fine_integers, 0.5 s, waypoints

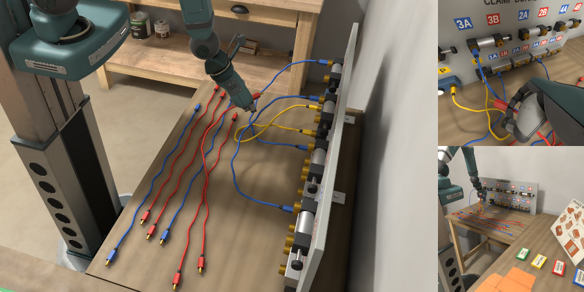R 518 120 176, 14 61 -78, 63 -66 -41, 0, tips 18 35 106, 19 52 108, 6 45 62. Base. Camera 694 -741 874, -21 67 -71, 95 30 0
51763,11992,17575,-23970,-7946,-4560,0,1774,3513,10624,1912,5159,10782,637,4479,6228,0,0,0

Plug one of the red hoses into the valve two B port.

62391,-2882,11832,-24766,-103,-4764,0,2085,5887,8926,2511,2858,8890,637,4490,6235,19,0,-3
